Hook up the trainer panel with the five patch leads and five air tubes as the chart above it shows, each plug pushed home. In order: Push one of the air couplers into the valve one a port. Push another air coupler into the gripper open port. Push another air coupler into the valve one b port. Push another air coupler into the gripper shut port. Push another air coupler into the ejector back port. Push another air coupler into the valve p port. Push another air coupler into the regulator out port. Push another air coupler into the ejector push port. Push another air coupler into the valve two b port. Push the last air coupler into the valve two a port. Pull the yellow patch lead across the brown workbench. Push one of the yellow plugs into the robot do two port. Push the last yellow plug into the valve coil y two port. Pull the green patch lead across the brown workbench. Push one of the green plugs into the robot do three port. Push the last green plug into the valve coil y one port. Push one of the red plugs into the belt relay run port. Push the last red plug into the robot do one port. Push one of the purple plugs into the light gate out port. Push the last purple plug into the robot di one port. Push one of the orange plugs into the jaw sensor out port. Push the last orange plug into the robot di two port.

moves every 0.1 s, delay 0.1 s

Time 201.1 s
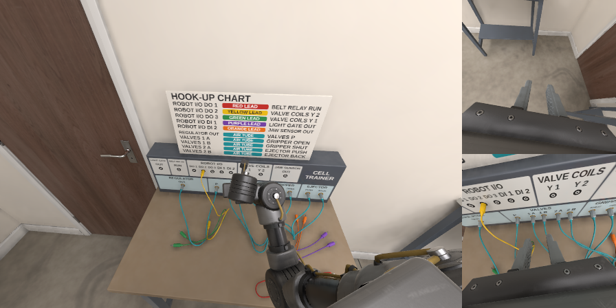C540 R504644365497579561600499505030e538641287 L342647186437573525537500593030e434607130 E479540

R443521484497507501500
R447528485497507501500
R455535487497506501500
R469540491498504501500
R481540494498503501500
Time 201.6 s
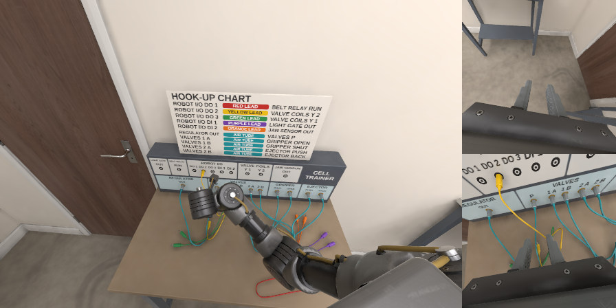C540 R480657358504582558600499494030e538636299 L342648186437573525537500593030e434607130 E479540

R490536497
R493528498499501501500
R496516499
R498507499
hold
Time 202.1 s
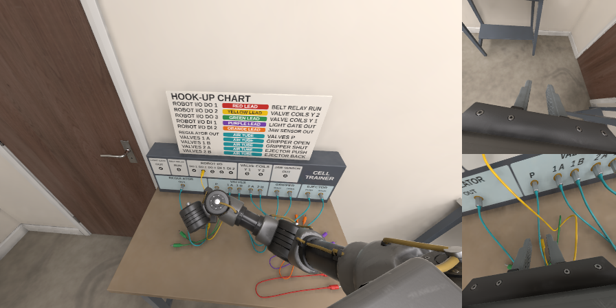C540 R476670357505582557600500491030e541631309 L342647186437573525537500593030e434607130 E479540

R500500500
hold
hold
R505511498500500500477
R509523497
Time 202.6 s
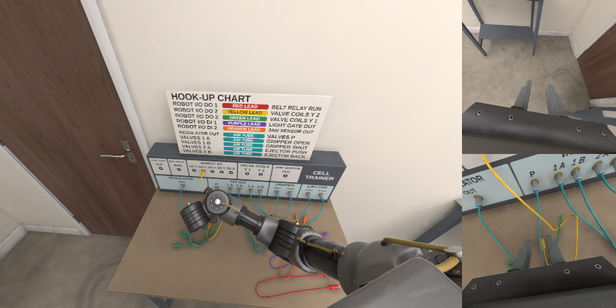C540 R476671357504582557600500492030e541631309 L342647186437573525537500593030e434607130 E479540

R509533497500499500500
R505535500500498500500
R502532500e503484521
R501525500
R499514499
